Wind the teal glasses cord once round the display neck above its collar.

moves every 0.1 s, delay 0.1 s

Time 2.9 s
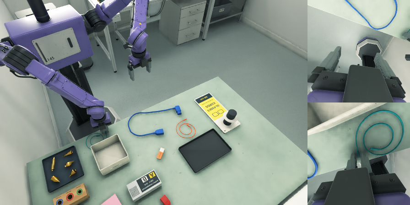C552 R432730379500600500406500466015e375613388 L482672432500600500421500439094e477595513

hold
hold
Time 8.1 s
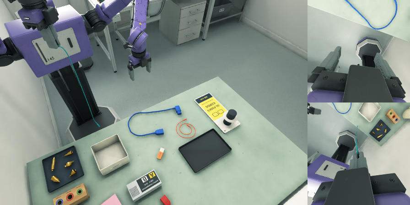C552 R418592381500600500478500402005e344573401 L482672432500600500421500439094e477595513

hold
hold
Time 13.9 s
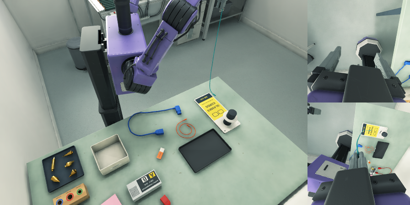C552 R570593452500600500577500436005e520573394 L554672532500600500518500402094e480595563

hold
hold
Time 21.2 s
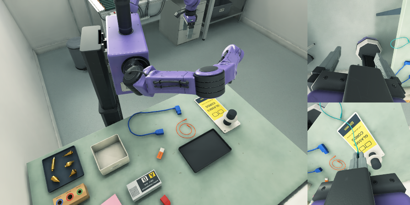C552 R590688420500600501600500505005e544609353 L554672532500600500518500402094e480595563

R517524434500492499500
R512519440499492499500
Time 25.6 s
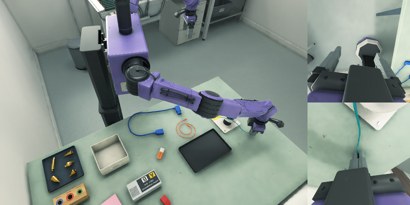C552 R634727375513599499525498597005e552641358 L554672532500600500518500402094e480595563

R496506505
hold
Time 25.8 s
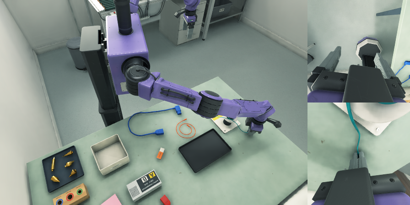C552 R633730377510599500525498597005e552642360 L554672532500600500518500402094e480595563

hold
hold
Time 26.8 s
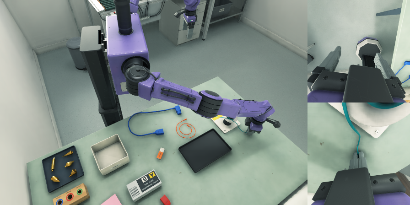C552 R633730377510600500525498597005e552642360 L554672532500600500518500402094e480595563

R500498499500500501500
R500490499
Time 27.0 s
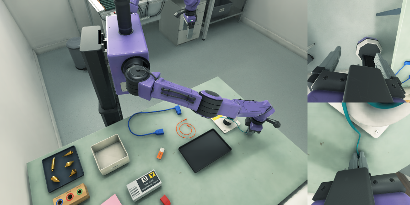C552 R633730377510600500525498597022e552642360 L554672532500600500518500402094e480595563

R501479499e500492495
R503461498500501501500e498484491
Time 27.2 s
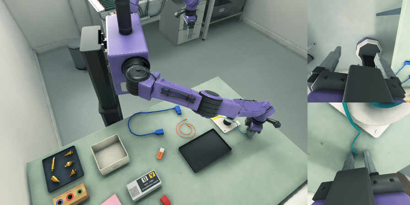C552 R632730377509600500525498597030e552642360 L554672532500600500518500402094e480595563

R505446497500500502500
R507434496500500502500
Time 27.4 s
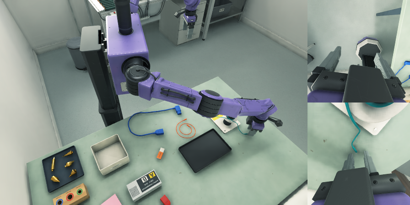C552 R633723377508600500526498597030e552638358 L554672532500600500518500402094e480595563

R508430496
R508432495
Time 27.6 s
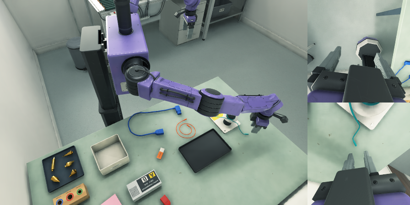C552 R634715376508600500526498597030e552636358 L554672531500600500518500402094e480595563

R508439495
R506458496
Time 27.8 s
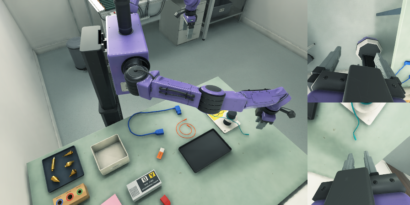C552 R635704376507600500526498597030e551631357 L554672532500600500518500402094e480595563

R503477498
hold
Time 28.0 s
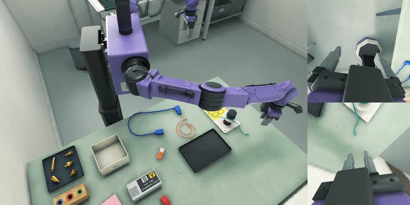C552 R636695375507600500525498597030e551628358 L554672532500600500518500402094e480595563

hold
hold
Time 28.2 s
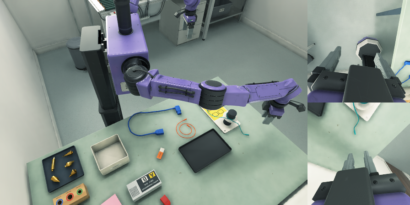C552 R637693375507600500525498597030e551627358 L554672532500600500518500402094e480595563

R500500500
hold
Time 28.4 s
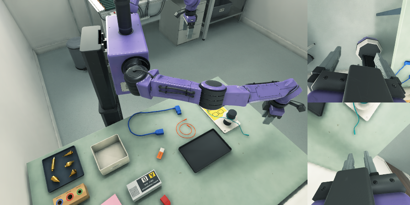C552 R637693375507600500525498597030e551627358 L554672532500600500518500402094e480595563

hold
hold
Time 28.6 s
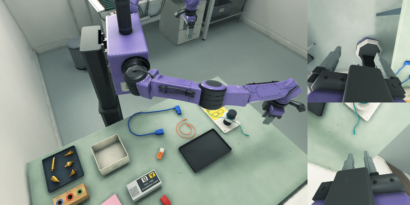C552 R637693375507600500526498597030e551627358 L554672532500600500518500402094e480595563

hold
hold
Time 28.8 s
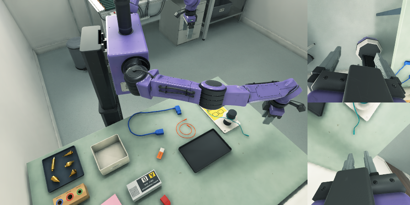C552 R637693375507600500526498597030e551627358 L554672532500600500518500402094e480595563

hold
hold
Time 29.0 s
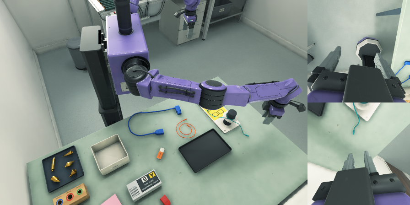C552 R637693375507600500526498597030e551627358 L554672532500600500518500402094e480595563

hold
hold
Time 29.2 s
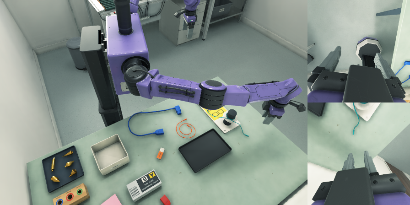C552 R637693375507600500526498597030e551627358 L554672532500600500518500402094e480595563

hold
hold
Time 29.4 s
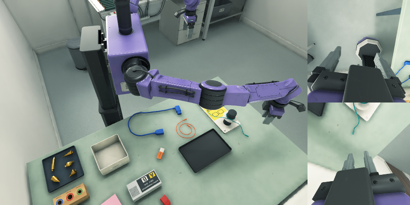C552 R637693375507600500525498597030e551627358 L554672532500600500518500402094e480595563

hold
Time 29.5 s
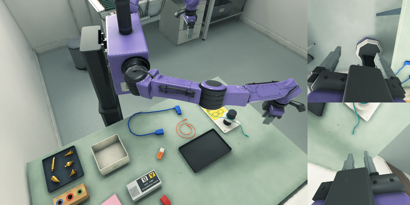C552 R637693375507600500525498597030e551627358 L554672532500600500518500402094e480595563

hold
hold
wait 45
done
